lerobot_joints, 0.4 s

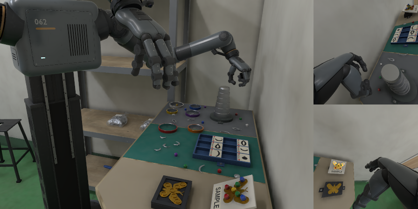R joints 88 44 -62 90 -117 86 -117, 586 17 333, 0 0 -100, 100 0 0, 96, tips 17 -13 122, 29 106 123, 6 107 125, -18 107 121. L joints -10 52 44 85 68 -81 -32, 378 700 157, 0 -1 -100, -100 0 0, 12, tips 17 -26 108, 26 -65 109, 6 -44 75, -13 -40 67. Torso joints 736. Base. Camera 972 -285 440, -73 60 -33, 63 77 1
{"right_j1.pos": 88.3, "right_j2.pos": 44.1, "right_j3.pos": -61.6, "right_j4.pos": 90.4, "right_j5.pos": -116.8, "right_j6.pos": 85.6, "right_j7.pos": -116.8, "right_grip.pos": 100, "right_thumb_x.pos": 16.9, "right_thumb_y.pos": -12.7, "right_thumb_z.pos": 121.9, "right_index_x.pos": 29.1, "right_index_y.pos": 106.0, "right_index_z.pos": 123.5, "right_middle_x.pos": 5.6, "right_middle_y.pos": 107.0, "right_middle_z.pos": 124.6, "right_ring_x.pos": -18.0, "right_ring_y.pos": 106.8, "right_ring_z.pos": 121.1, "left_j1.pos": -10.4, "left_j2.pos": 51.8, "left_j3.pos": 44.2, "left_j4.pos": 85.2, "left_j5.pos": 67.7, "left_j6.pos": -80.8, "left_j7.pos": -32.3, "left_grip.pos": 12, "left_thumb_x.pos": 17.5, "left_thumb_y.pos": -26.2, "left_thumb_z.pos": 107.7, "left_index_x.pos": 25.6, "left_index_y.pos": -64.9, "left_index_z.pos": 109.2, "left_middle_x.pos": 5.6, "left_middle_y.pos": -43.7, "left_middle_z.pos": 75.5, "left_ring_x.pos": -13.1, "left_ring_y.pos": -40.5, "left_ring_z.pos": 67.1, "t1.pos": 735.8, "forward.pos": 0.0, "left.pos": 0.0, "turn_left.pos": 0.0}

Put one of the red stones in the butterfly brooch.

{"right_j1.pos": 88.3, "right_j2.pos": 44.1, "right_j3.pos": -61.6, "right_j4.pos": 90.5, "right_j5.pos": -116.8, "right_j6.pos": 85.6, "right_j7.pos": -116.8, "right_grip.pos": 100, "right_thumb_x.pos": 16.8, "right_thumb_y.pos": -12.7, "right_thumb_z.pos": 121.9, "right_index_x.pos": 29.1, "right_index_y.pos": 105.9, "right_index_z.pos": 123.5, "right_middle_x.pos": 5.6, "right_middle_y.pos": 107.0, "right_middle_z.pos": 124.6, "right_ring_x.pos": -18.0, "right_ring_y.pos": 106.8, "right_ring_z.pos": 121.1, "left_j1.pos": -5.7, "left_j2.pos": 50.4, "left_j3.pos": 39.1, "left_j4.pos": 69.7, "left_j5.pos": 67.1, "left_j6.pos": -72.3, "left_j7.pos": -43.8, "left_grip.pos": 10, "left_thumb_x.pos": 17.5, "left_thumb_y.pos": -28.0, "left_thumb_z.pos": 107.5, "left_index_x.pos": 25.3, "left_index_y.pos": -64.9, "left_index_z.pos": 109.3, "left_middle_x.pos": 5.6, "left_middle_y.pos": -43.5, "left_middle_z.pos": 75.4, "left_ring_x.pos": -13.1, "left_ring_y.pos": -40.5, "left_ring_z.pos": 67.0, "t1.pos": 735.8, "forward.pos": 0.1, "left.pos": 0.0, "turn_left.pos": 0.0}
